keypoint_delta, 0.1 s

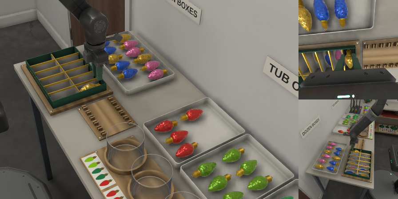R -157 887 1150, 0 100 0, 53 0 -85, 22. Base. Camera 1722, 3 66 75, 100 -4 0

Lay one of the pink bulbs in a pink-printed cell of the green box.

R510477532491500514508500487 B500500500
